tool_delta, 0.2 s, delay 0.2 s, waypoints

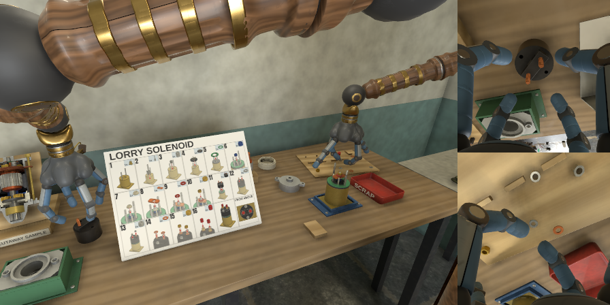R 467 527 986, 0 100 0, 43 0 -90, 25, tips 0 -22 163, 146 0 158, 0 22 163, -147 0 157. L -446 467 619, 0 100 0, 62 0 78, 86, tips 0 52 179, 53 0 179, 0 -53 179, -53 0 179. Base. Camera 569, -1 43 90, 100 3 0

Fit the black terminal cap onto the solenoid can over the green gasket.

R500500500500500499499t500500500i500500500m500500500r499500500 L500500510500500499499t500500500i500500500m500500500r499500501 B500500500
